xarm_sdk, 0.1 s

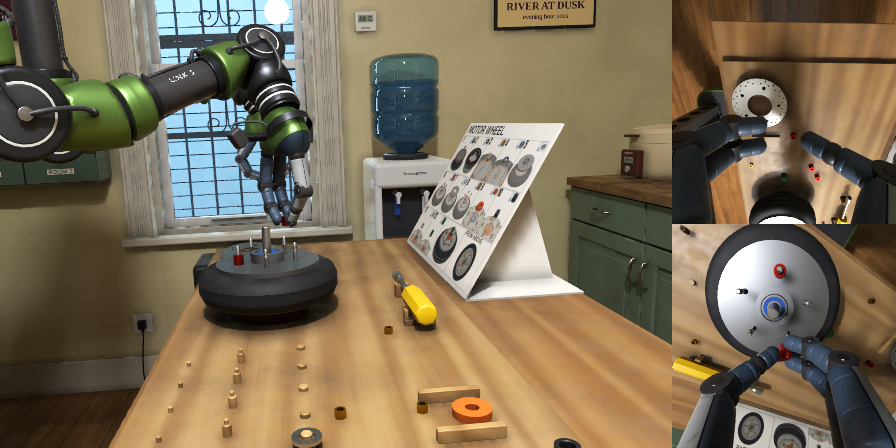R 476 17 152, -3 4 -100, -55 83 5, 3, tips 0 -12 145, 12 8 147, -12 7 147. L 443 362 168, 0 0 -100, 100 -7 0, 30, tips 0 24 129, 12 -23 131, -12 -23 131. Base. Camera 486 -800 284, 7 98 -18, 100 -8 -4
right.set_servo_cartesian([475.7, 17.2, 152.1, 177.2, -0.3, -146.2])
right.set_gripper_position(22)
right.move_thumb(0.0, -12.5, 145.2)
right.move_index(11.5, 8.3, 146.9)
right.move_middle(-11.5, 7.5, 147.0)
left.set_servo_cartesian([442.6, 361.6, 168.4, -179.9, 0.1, 85.7])
left.set_gripper_position(205)
left.move_thumb(0.0, 24.1, 129.0)
left.move_index(11.5, -23.4, 130.8)
left.move_middle(-11.5, -23.4, 131.2)
base.move(0.0, 0.0, 0.0)

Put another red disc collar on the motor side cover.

right.set_servo_cartesian([471.9, 22.6, 146.7, 176.8, -0.3, -145.9])
right.set_gripper_position(0)
right.move_thumb(0.0, -9.2, 144.0)
right.move_index(11.5, 5.3, 145.7)
right.move_middle(-11.5, 4.9, 145.8)
left.set_servo_cartesian([442.6, 361.4, 168.5, -179.9, 0.1, 85.7])
left.set_gripper_position(207)
left.move_thumb(0.0, 24.2, 128.9)
left.move_index(11.5, -23.3, 130.9)
left.move_middle(-11.5, -23.5, 131.1)
base.move(-0.1, 0.2, 0.0)
